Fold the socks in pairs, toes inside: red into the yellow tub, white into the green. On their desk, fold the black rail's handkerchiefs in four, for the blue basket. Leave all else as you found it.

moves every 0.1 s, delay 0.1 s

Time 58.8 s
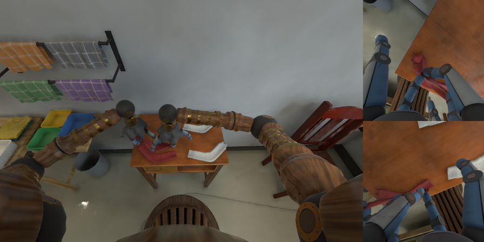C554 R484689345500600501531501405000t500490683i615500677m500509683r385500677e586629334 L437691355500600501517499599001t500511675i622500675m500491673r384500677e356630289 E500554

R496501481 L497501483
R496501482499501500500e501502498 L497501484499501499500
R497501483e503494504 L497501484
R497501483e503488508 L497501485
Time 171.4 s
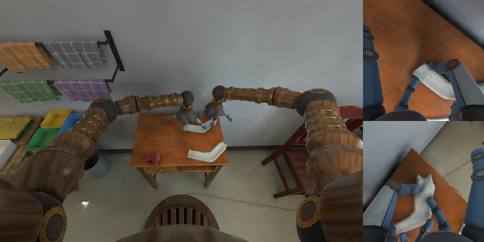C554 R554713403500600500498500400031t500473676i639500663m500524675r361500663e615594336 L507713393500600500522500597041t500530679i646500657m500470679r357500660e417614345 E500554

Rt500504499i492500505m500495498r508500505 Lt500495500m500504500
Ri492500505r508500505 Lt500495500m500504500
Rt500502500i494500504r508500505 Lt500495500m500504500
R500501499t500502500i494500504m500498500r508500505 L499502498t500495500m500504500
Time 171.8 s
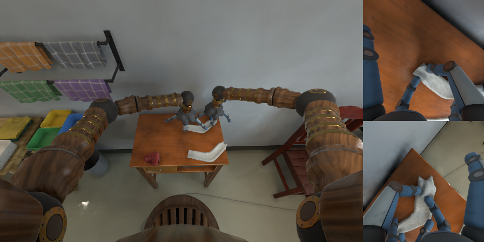C554 R554714403500600500498500400018t500479674i630500669m500516672r371500670e615595336 L507713393500600500522499597030t500524679i646500657m500474679r358500661e417614345 E500554

Ri493500504r508500504 Lt500495500m500504500
R499501500t500502500i493500504m500498500 Lt500495500m500504500
Ri493500504m500498500 Lt500495500m500505500
R499501499t500501500i494500503m500498500r504500502 Lt500495500m500505500
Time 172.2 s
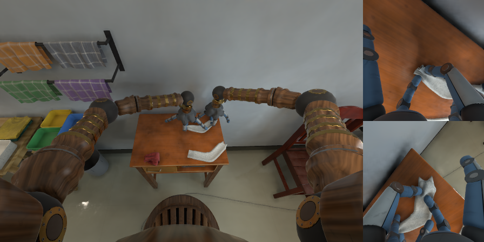C554 R554714403500600500498500400014t500481674i622500674m500514672r381500675e615595336 L507713393500600501522499597020t500518679i646500657m500479679r358500661e417614345 E500554

Rt500501500m500498500 Lt500495500m500505500
Rt500502500m500498500 L499501499t500495500m500505500
R499502499 Lt500495500m500505500
Rm500498499 L499502499t500495500m500505500
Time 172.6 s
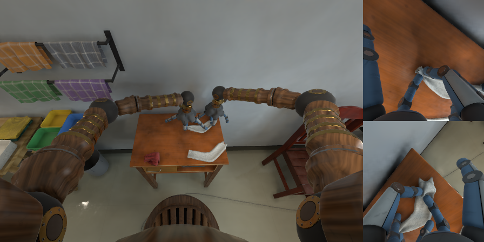C554 R554714403500600500498500400010t500483674i616500677m500512672r384500677e615595336 L507713393500600500522500597008t500512679i646500657m500484679r358500661e417614345 E500554

R499501499t500501500m500498499 Lt500495500m500505500
Lt500494500m500506500
Lt500492500m500507499
Rm500499500 L499503499t500493498m500506497
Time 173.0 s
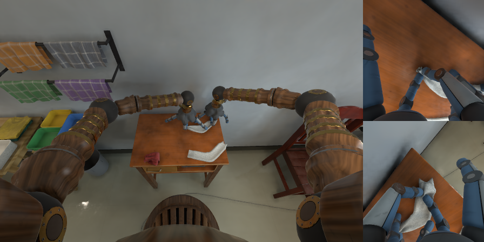C554 R554714403500600500498500400006t500485674i616500677m500510672r384500677e615595336 L507713393500600500522499597002t500509681i646500657m500487680r358500661e417614346 E500554

L499503499t500489495i498500502m500514493r499500499
R499502500 Lt500485492i493500506m500520489r503500502
Rt500501501m500499500 Lt500484491i490500508m500522487r507500505
L499502499i491500507r507500506
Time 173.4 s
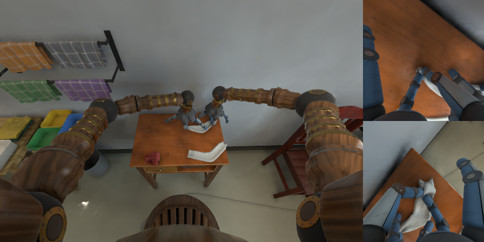C554 R554714403500600500498500400005t500486673i616500677m500510672r384500677e615595336 L507712393500600500522499597001t500507682i644500659m500486682r360500663e417613346 E500554

Li492500506r505500503
Rt500500501m500498500 Li492500506r502500501
Rt500501500 Li492500505r503500502
R500501499 Li492500505r507500504
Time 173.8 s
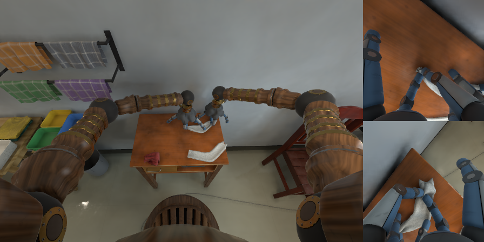C554 R554714403500600500498500400003t500487674i616500677m500509672r384500677e615595336 L507712393500600500522500597001t500507682i633500668m500486681r370500670e417613346 E500554

Rt500501500m500498499 Li494500504
Li493500504r504500502
R499502500m500498499 Li495500502r504500502
Rm500497499 Li498500501r504500502
